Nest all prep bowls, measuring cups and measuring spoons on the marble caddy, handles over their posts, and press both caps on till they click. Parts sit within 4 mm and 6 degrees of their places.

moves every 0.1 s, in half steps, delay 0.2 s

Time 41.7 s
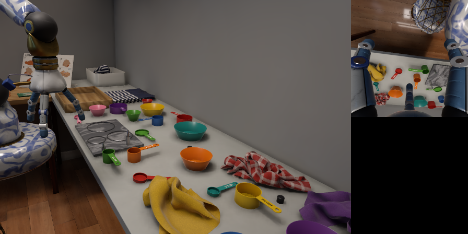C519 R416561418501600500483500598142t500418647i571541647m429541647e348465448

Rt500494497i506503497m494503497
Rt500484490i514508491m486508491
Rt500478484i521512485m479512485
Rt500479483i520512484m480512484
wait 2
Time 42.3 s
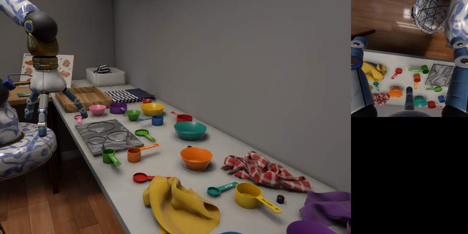C519 R416561418501600500483500598142t500404638i582547640m418547640e348465448

hold
hold
R520508506t500504504i496498503m504498503
R543520514500502500500t500510509i491494507m509494507
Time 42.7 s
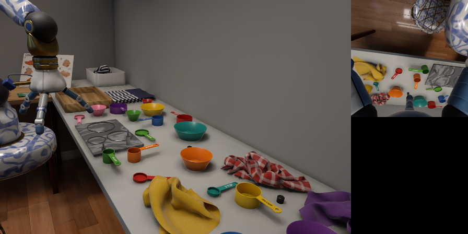C519 R416561418501600500483500598142t500392627i595555629m405555629e348465448

R568532524500504500500t500512510i489493508m511493508
R588542530500504500500t500512510i489494508m511494508
R601546533500506500500t500513509i491495507m509495507
R607548537501506498500t500512508i490494508m510494508
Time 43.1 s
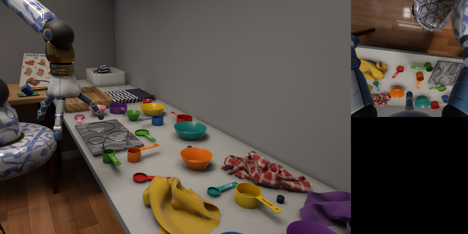C519 R428566422500600500485500599142t500402636i586549636m414549636e358466449

R607550537499506497500t500511506i490494507m510494507
R606550536499506497500t500503501i494497503m506497503
R606550536t500513504i481489507m519489507
R607550537501504498500t500499500i497499502m503499502
